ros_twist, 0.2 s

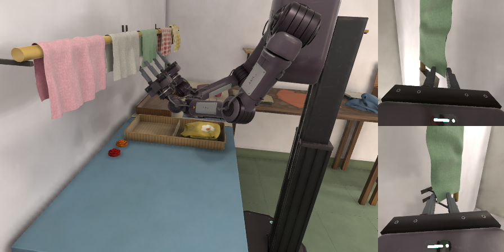R 637 -158 369, 67 7 74, -74 -7 67, 27. L 609 54 357, 66 7 74, 74 8 -67, 26. Base. Camera 170 994 547, 22 -89 -40, -96 -26 6

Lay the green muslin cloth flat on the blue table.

right_twist: {linear: {x: 0.001, y: -0.002, z: -0.001}, angular: {x: 0.00, y: 0.00, z: 0.00}}
right_gripper: {position: 0.023}
left_twist: {linear: {x: -0.003, y: 0.000, z: -0.001}, angular: {x: 0.00, y: 0.00, z: 0.00}}
left_gripper: {position: 0.023}
cmd_vel: {linear: {x: 0.000, y: 0.000}, angular: {z: 0.00}}
